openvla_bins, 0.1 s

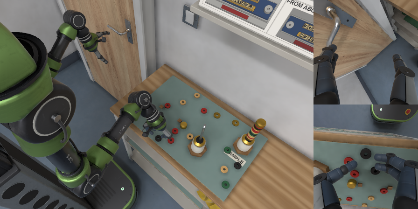R 6 141 1015, 6 58 81, -83 -42 36, 35, tips 0 -26 129, 12 25 131, -12 26 131. L -268 -300 1141, 38 -3 92, -2 100 4, 126, tips 0 75 145, 12 -74 147, -12 -74 147. Base. Camera 1775, -2 -56 -83

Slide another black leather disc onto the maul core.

128 131 133 128 128 128 72 128 128 128 128 128 128 128 128 128 128 128 128 128 128 128 255 128 128 128 128 128 128 128 128 128 128 128 128
